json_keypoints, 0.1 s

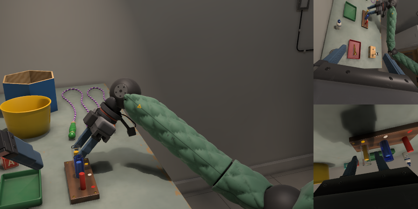R 1042 -269 59, 46 49 -74, -73 68 0, 50. L 807 173 291, 22 -72 -66, -75 -56 36, 110. Camera 472 396 518, 41 -84 -35, -90 -44 -1
{"right": {"points": [986.0, -327.9, 147.7, 1067.2, -292.6, 59.5, 1016.1, -244.7, 59.4]}, "left": {"points": [781.3, 259.0, 370.9, 758.6, 136.7, 314.8, 856.0, 209.2, 268.1]}}

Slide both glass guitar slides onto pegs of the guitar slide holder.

{"right": {"points": [982.8, -330.9, 154.9, 1064.1, -295.5, 66.7, 1012.9, -247.5, 66.7]}, "left": {"points": [781.1, 259.1, 371.1, 758.5, 136.8, 314.9, 855.8, 209.3, 268.3]}}
